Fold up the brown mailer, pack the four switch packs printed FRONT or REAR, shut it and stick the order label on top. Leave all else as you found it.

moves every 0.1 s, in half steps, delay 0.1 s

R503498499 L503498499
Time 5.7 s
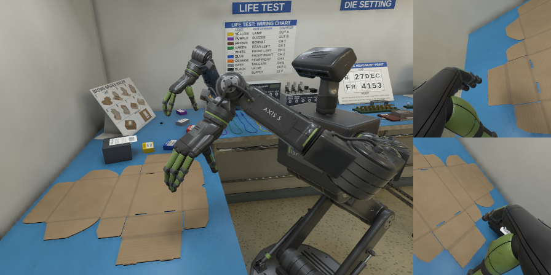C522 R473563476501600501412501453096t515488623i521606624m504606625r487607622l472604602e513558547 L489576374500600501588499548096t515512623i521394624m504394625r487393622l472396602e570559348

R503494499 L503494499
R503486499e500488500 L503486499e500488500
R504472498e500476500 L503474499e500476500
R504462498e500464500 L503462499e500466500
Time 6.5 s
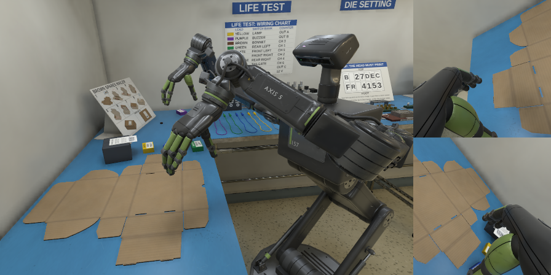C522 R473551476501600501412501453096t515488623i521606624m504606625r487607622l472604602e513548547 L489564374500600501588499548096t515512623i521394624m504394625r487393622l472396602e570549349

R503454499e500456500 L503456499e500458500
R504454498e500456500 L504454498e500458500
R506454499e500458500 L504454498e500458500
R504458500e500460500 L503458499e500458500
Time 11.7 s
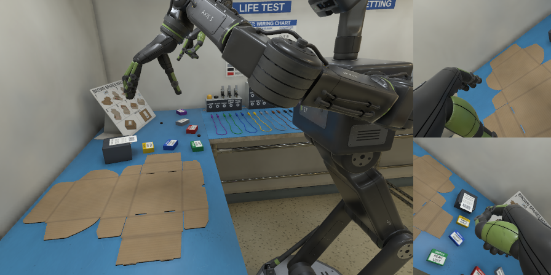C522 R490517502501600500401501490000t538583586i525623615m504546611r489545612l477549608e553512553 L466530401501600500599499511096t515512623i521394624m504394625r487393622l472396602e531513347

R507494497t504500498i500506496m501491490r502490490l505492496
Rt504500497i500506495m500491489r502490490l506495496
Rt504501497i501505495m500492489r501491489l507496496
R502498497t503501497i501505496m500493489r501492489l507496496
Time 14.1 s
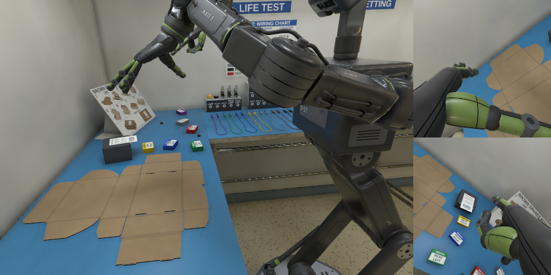C522 R490517502501600500401501490000t538583586i527644596m506538567r491534564l484530584e553512553 L466530401501600500599499511096t590521591i525375614m504347602r482355597l465384594e531513347

Ri500501499l502500496 Lt510500486i501494496l499496496
Ri500501498l503500495 Lt510498487i501495495l498496496
R503498495 Lt509498488i501495495l498496496
R502500489496498500500i500501498l502500495 Lt507497490i501495495l498496496
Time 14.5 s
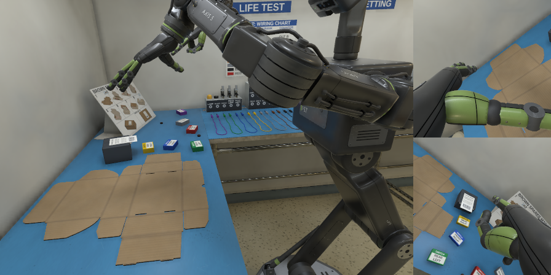C522 R490517502501600500401501490000t538583586i527644597m506538567r490534563l484530581e553512553 L466530401501600500599499511096t601520576i525370611m504347602r482355597l463381590e531513347

R503504481489496498500i500503496l502500495 Lt508496487i500494495l499496496
R501508472485496498500l502500495 Lt507497485l499497496
R502510463480494494500l502500495 Lt506496488i500495495l499497496
R503512454474492493500l501500495 Lt505495489i501495495l500499499
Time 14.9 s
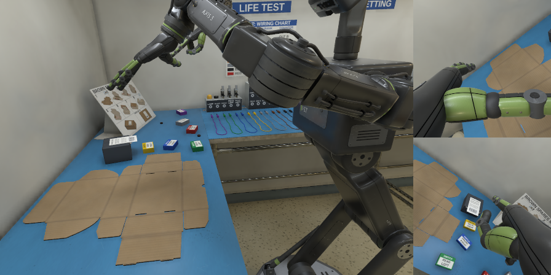C522 R490519497503600492401502487000t538583586i527645596m506538567r490534563l483530577e553513553 L466530401501600500599499511096t612513561i525365606m504347602r482355597l462377586e531513347

R504512446468492491500 Lt504496492i501495495
R506510438463492488500l501500496 Lt504496492
R510508431455494486500l501501496 Lt503497493i501495495l499500499
R513502428450494482500l501501496 Lt504496490i500495495l499499498
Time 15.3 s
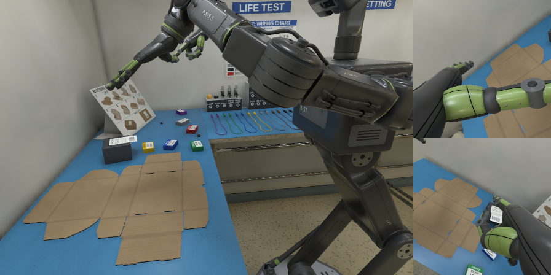C522 R491521484512594467402505480000t538583586i527645595m506538567r490535563l482529572e552516553 L466530401501600500599499511096t617508550i526360602m504347602r482355597l462376585e531513347

R514494426443496478500l501501496 Lt504494487i500496494
R514484426439498473500l501501496 Lt503496486i500497495l499497496
R513474430433502467500l501502496 Lt501501487i500499499
R510464440429504462500
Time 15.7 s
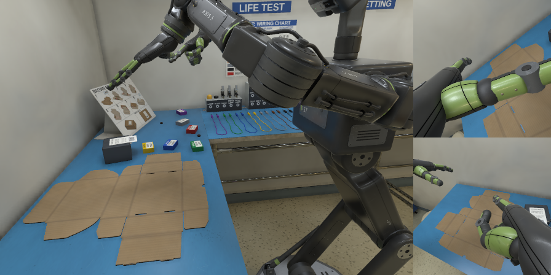C522 R493519467527568432404512474000t538583586i527645595m506538567r490535563l481530568e550521554 L466530401501600500599499511096t622498537i527356596m504347602r482355597l461376585e531513347

R502454452423508456500l501502497 Ll500499499
R491446466420512450500l501502497 Li500501501
R477442483420516443500l501502497
R464442501420518440500l500502497
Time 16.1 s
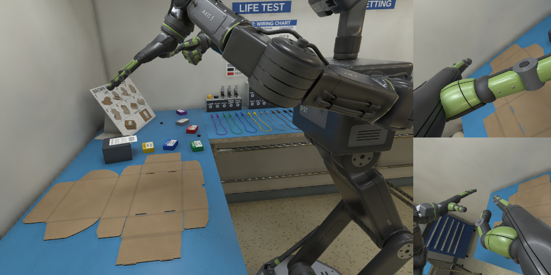C522 R492506457535509407409529469000t538583586i527645595m506538567r490534563l481533564e550528555 L466530401501600500599499511096t622499532i526356597m504347602r482355597l461375583e531513347

R450448516419520437500l500502497
R437458529420522435500
R426472539421522434500
R423492539427524435500i500501499
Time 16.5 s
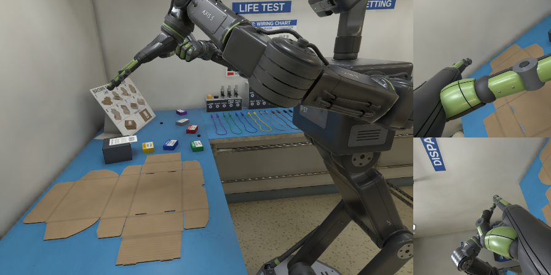C522 R479494462508443418423548459000t538583586i527645595m506538567r490534564l480534561e551535556 L466530401501600500599499511096t622499532i527357597m504347602r482355597l461375583e531513347

R422512534435524435500
R427530522443524436500
R429552512450524433500e472528480
R434576503458522428500i500499501e467532474
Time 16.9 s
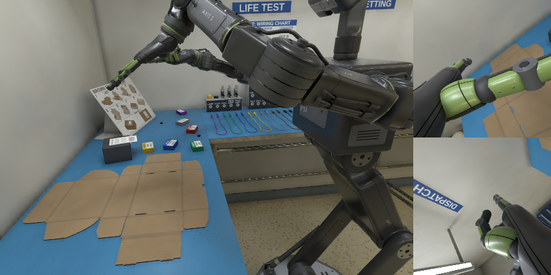C522 R460497470461420455441559445000t538583586i527646594m506538567r490534564l480535561e548541554 L466530401501600500599499511096t622499532i527357597m504347602r482355597l461375583e531513347

R434604496461520416500e463532469
R437618496454520407500i500499501e459530464
R440628505446526402500i500498502e456530458
R449636517436532398500e460528458
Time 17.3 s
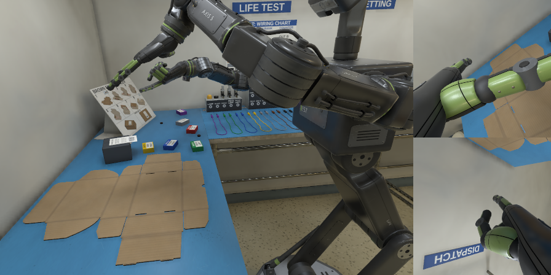C522 R443521472414451487473567431000t538583586i527645596m506538567r490534564l480535561e541548548 L466530401501600500599499511096t622499532i527357597m504347602r482355597l461375583e532513347

R460626527432540405500i500499501
R474606531437544420500
R485596528440548429500
R493584526444550439500e477514469
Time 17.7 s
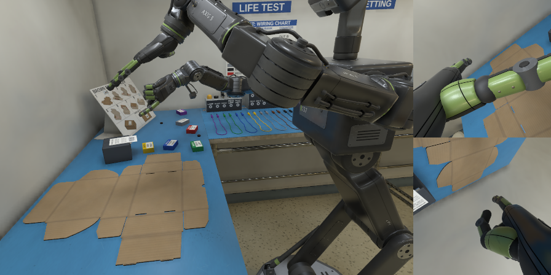C522 R434553480407525527483536408000t538583586i527643597m506538567r490534564l480535561e532555538 L466530401501600500599499511096t622499532i527357597m504347602r482355597l461375583e531513347

R501576522446552443500e479508473
R507570519450552447500
R511566512453552451500
R516560508459552456500
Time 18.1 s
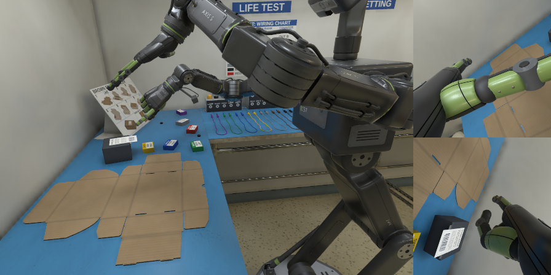C522 R435570485435566538461514409000t538583586i527643597m506538567r490534564l480535561e529557534 L466530401501600500599499511096t622499532i527357597m504347602r482355597l461375583e532513347

R519552503463550458500
R521546501468548461500
R522544499471548463500
R522538495475544465500
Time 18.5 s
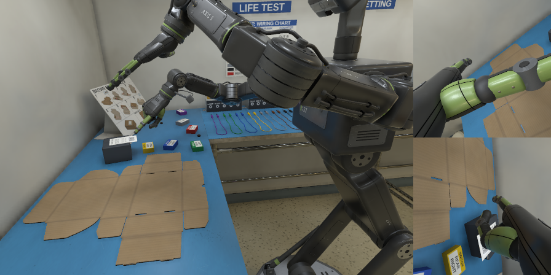C522 R441582486474591533433508427000t538583586i527643597m506538567r490534564l480535561e527560529 L466530401501600500599499511096t622499532i527357597m504347602r482355597l461375583e532513347

R521532492477540469500e488502481
R521526492482538472500
R520522494485534474500
R518520495488528478500
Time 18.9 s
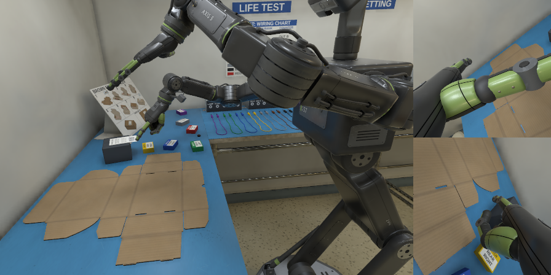C522 R446590484505598521416515448000t538583586i527643597m506538567r490534564l480535561e525561525 L466530401501600500599499511096t622499532i527357597m504347602r482355597l461375583e532513347

R516516493490524482500
R513512494492520486500
R510508495493516489500
R508504495495512492500
